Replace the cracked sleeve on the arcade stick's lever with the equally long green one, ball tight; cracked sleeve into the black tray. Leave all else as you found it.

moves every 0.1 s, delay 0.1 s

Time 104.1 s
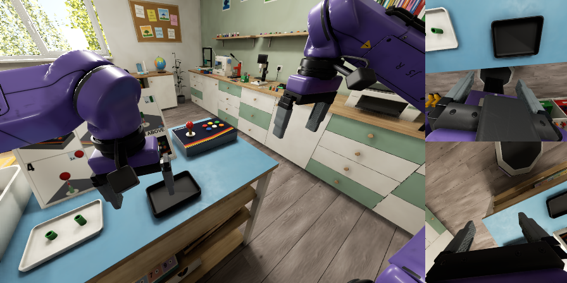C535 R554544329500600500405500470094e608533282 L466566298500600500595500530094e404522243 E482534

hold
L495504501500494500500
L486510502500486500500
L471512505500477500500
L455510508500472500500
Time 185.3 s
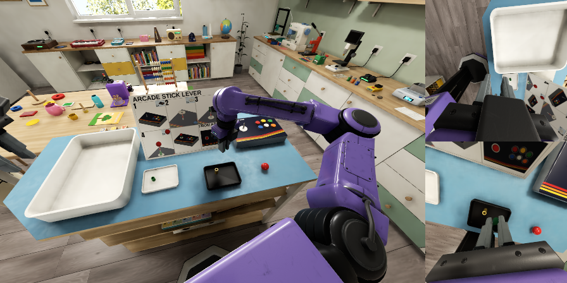C547 R515610347499600500577501563013e595563323 L395565297500600500505500600025e388527215 E474547

R545496558
R539497562
R534497565
R531496567
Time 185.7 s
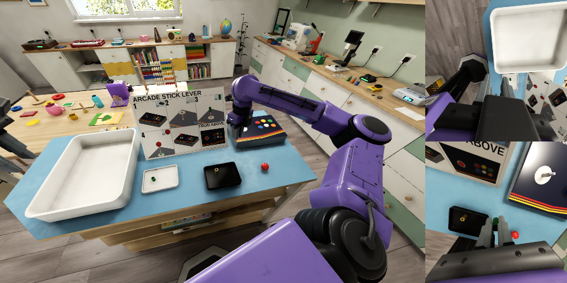C547 R529608364500600499577501563013e600566320 L395565297500600500505500600025e388528215 E474547

R529496568
R527497565
R525499559
R519505546
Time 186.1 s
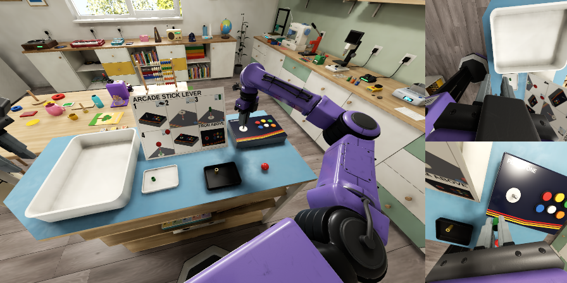C547 R539607385500600499577501563013e594565324 L395565297500600500505500600025e388528215 E474547

R514511532e486507508
R508512518
hold
hold
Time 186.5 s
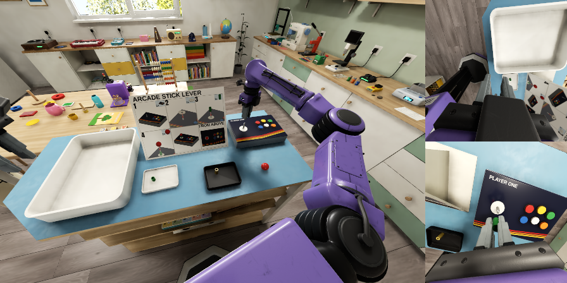C547 R544609397500600499577500563013e589566327 L395565297500600500505500600025e388527215 E474547

hold
hold
R500509500
R500517501
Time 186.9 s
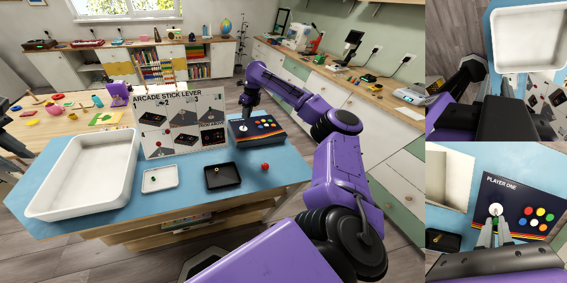C547 R544610398500600500577500563013e588566327 L395564297500600500505500600025e388527215 E474547

R500522501
R500521500
R500515500
hold
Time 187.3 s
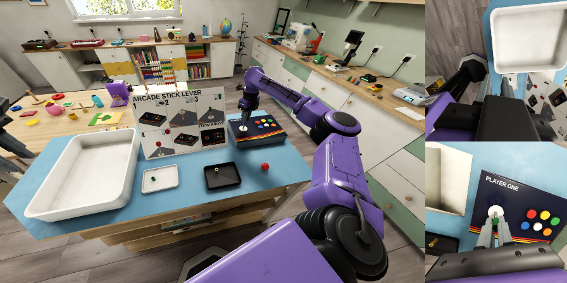C547 R544615398500600500577500563013e589568327 L395564297500600500505500600025e388527215 E474547

hold
hold
R500501500
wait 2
R500502499
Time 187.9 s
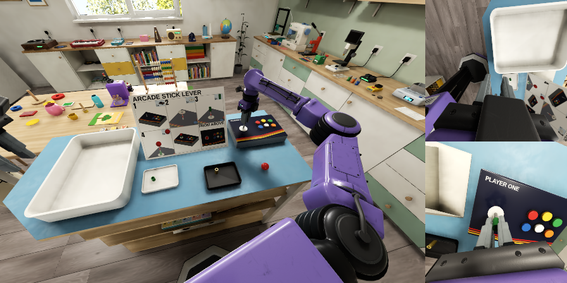C547 R544617398500600500577500563013e589568327 L395565297500600500505500600025e388527215 E474547

R499504499
R500506499
R500507500
R500508500
